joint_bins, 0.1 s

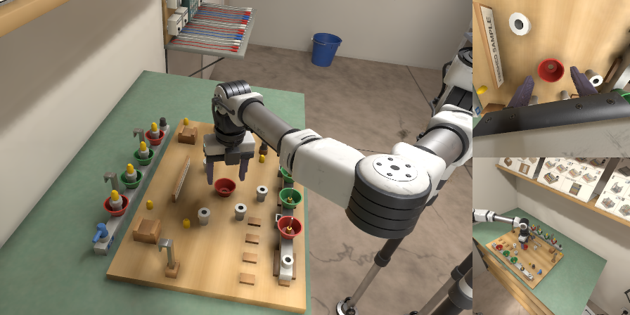R joints -58 92 96 112 90 83 14, 700 20 77, 0 0 -100, -92 -38 0, 70. Torso joints 652. Base. Camera 638 628 652, 5 -77 -64, -99 -14 9

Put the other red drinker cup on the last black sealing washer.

128 128 128 128 128 128 128 161 128 128 128 128
